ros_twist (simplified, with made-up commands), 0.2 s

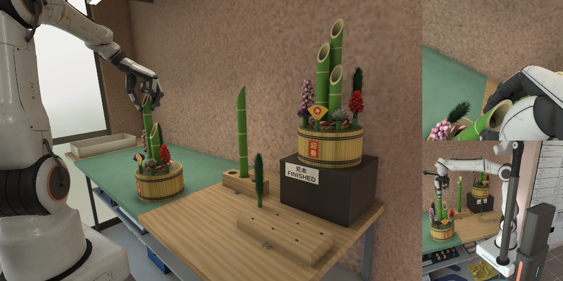R 562 258 375, 2 2 -100, 91 -42 1, 25, tips 22 44 176, 34 91 178, 8 90 177, -14 61 79, -31 60 72. Base. Camera -79 -586 461, 76 61 -23, 61 -79 -7

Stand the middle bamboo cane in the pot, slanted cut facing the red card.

twist: {linear: {x: -0.001, y: -0.002, z: -0.100}, angular: {x: 0.00, y: 0.00, z: 0.00}}
gripper: {position: 0.010}
thumb: {thumb_x: 0.000, thumb_y: 0.000, thumb_z: 0.000}
index: {index_x: 0.000, index_y: 0.000, index_z: 0.000}
middle: {middle_x: 0.000, middle_y: 0.000, middle_z: 0.000}
ring: {ring_x: 0.000, ring_y: 0.000, ring_z: 0.000}
little: {little_x: 0.000, little_y: 0.000, little_z: 0.000}
cmd_vel: {linear: {x: 0.000, y: 0.000}, angular: {z: 0.00}}
